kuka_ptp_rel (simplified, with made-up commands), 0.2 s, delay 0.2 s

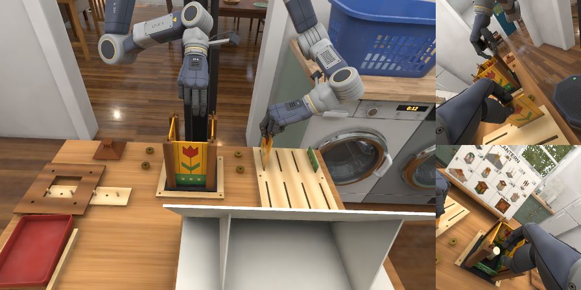R joints 15 19 -78 109 -20 -93 61, 392 19 187, 12 0 -99, 99 0 12, 15, tips 15 32 125, 24 61 125, 6 62 125, -10 40 66, -21 39 59. L joints 72 38 -76 76 84 -90 -90, 397 230 115, -5 -19 -98, -3 98 -19, 0, tips 15 -42 124, 24 -53 126, 7 -54 125, -10 -43 56, -22 -42 51. Torso joints 755. Base. Camera 973 46 577, -74 4 -67, 0 100 6

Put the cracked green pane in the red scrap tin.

R: PTP_REL {A1 2.77, A2 -2.52, A3 -2.11, A4 -1.85, A5 -2.05, A6 3.39, A7 0.04}
L: PTP_REL {A1 0.44, A2 -0.43, A3 -0.18, A4 0.13, A5 -0.48, A6 0.43, A7 -0.01}
